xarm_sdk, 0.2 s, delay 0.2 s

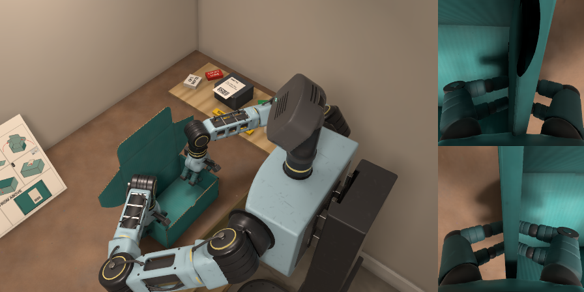R 429 -121 42, 0 0 -100, 5 100 0, 6, tips 19 -11 108, 19 10 107, -19 10 107, -19 -11 108. L 442 128 27, 1 3 -100, 4 100 3, 4, tips 19 12 106, 19 -8 104, -19 -9 104, -19 11 106. Base. Camera -175 670 1311, 37 -56 -74, -82 -57 2
right.set_servo_cartesian([429.2, -121.0, 41.9, 180.0, 0.2, 177.1])
right.set_gripper_position(42)
right.move_thumb(18.6, -11.4, 107.7)
right.move_index(18.6, 10.4, 107.4)
right.move_middle(-18.6, 10.1, 107.4)
right.move_ring(-18.6, -11.0, 107.7)
left.set_servo_cartesian([441.9, 127.6, 27.3, 178.3, 0.6, 177.7])
left.set_gripper_position(33)
left.move_thumb(18.5, 12.1, 106.5)
left.move_index(18.6, -8.4, 103.9)
left.move_middle(-18.6, -8.9, 104.3)
left.move_ring(-18.6, 11.2, 105.6)
base.move(0.0, 0.0, 0.0)

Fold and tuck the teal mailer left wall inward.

right.set_servo_cartesian([430.3, -122.6, 41.2, 180.0, 0.1, 177.2])
right.set_gripper_position(0)
right.move_thumb(18.6, -10.2, 106.8)
right.move_index(18.6, 5.6, 104.1)
right.move_middle(-18.6, 4.5, 104.0)
right.move_ring(-18.6, -5.1, 103.7)
left.set_servo_cartesian([440.9, 128.2, 12.1, 178.5, 0.1, 177.2])
left.set_gripper_position(61)
left.move_thumb(18.5, 14.7, 106.5)
left.move_index(18.6, -9.9, 103.9)
left.move_middle(-18.6, -10.4, 104.2)
left.move_ring(-18.6, 14.1, 105.6)
base.move(0.0, -0.1, 0.0)
